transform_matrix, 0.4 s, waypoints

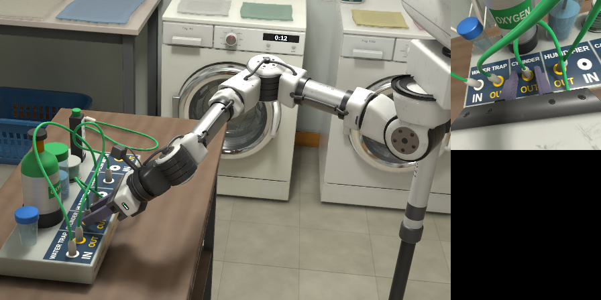R 924 -3 909, 76 -21 -61, -26 -97 1, 34. Base. Camera 894 1297 1735, -17 -87 -46, -99 16 5
matrix: 0.591 -0.256 0.765 0.924 -0.150 -0.967 -0.208 -0.003 0.793 0.009 -0.610 0.909; gripper: 0.034
base: 0.000 0.000 0.000

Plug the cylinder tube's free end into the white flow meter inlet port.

matrix: 0.661 -0.153 0.735 0.881 -0.091 -0.988 -0.123 -0.015 0.745 0.014 -0.667 0.932
